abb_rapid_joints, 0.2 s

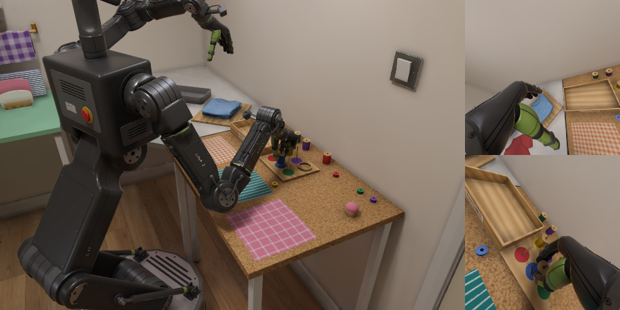R joints 7 28 11 115 28 -86 4, 455 -355 55, 2 0 -100, 100 -2 2, 22, tips 15 26 124, 23 61 126, 7 64 125, -10 43 56, -22 42 50. L joints 111 7 -80 89 73 -98 79, 480 -63 366, 0 0 -100, -100 0 0, 96, tips 15 12 123, 21 -106 124, 4 -106 125, -13 -107 122, -28 -104 102. Torso joints 398. Base. Camera -513 -910 731, 66 53 -52, 62 -78 -1
T_ROB_R: MoveAbsJ [6.7,27.5,10.8,115.3,28.1,-85.9,3.5], vmax, fine, tool0;
T_ROB_R: g_MoveTo 21.8;
T_ROB_R: Set_thumb [14.7,25.7,124.2];
T_ROB_R: Set_index [23.4,61.0,125.6];
T_ROB_R: Set_middle [6.6,64.0,125.1];
T_ROB_R: Set_ring [-10.1,43.4,55.7];
T_ROB_R: Set_little [-22.0,42.1,50.4];
T_ROB_L: MoveAbsJ [110.6,6.5,-79.6,88.5,73.4,-97.8,79.4], vmax, fine, tool0;
T_ROB_L: g_MoveTo 96.0;
T_ROB_L: Set_thumb [15.1,12.0,123.1];
T_ROB_L: Set_index [21.1,-105.7,124.2];
T_ROB_L: Set_middle [4.0,-106.2,125.3];
T_ROB_L: Set_ring [-12.5,-106.9,121.6];
T_ROB_L: Set_little [-28.1,-104.4,102.2];
Set_torso [398.1];
Set_base [0.0,0.0,0.0];

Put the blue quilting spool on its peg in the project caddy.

T_ROB_R: MoveAbsJ [6.0,27.3,10.8,115.0,27.9,-84.9,3.3], vmax, fine, tool0;
T_ROB_R: g_MoveTo 6.9;
T_ROB_R: Set_thumb [15.1,36.4,121.9];
T_ROB_R: Set_index [22.6,56.4,124.3];
T_ROB_R: Set_middle [6.0,57.8,123.2];
T_ROB_R: Set_ring [-10.2,43.7,55.6];
T_ROB_R: Set_little [-21.6,42.1,50.4];
Set_base [0.0,-0.1,0.0];
